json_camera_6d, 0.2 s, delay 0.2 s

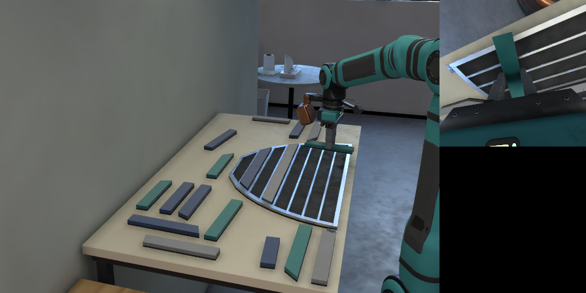R 363 -11 1597, 1 93 38, -44 34 -83, 32. Camera 1449, -1 -93 -37
{"arm": {"position": [0.363, -0.011, 1.597], "rotation": [0.898, 0.157, -0.411, -0.440, 0.345, -0.829], "gripper": 0.032}}

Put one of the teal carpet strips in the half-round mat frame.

{"arm": {"position": [0.303, 0.034, 1.484], "rotation": [0.966, -0.105, 0.238, 0.260, 0.357, -0.897], "gripper": 0.022}}
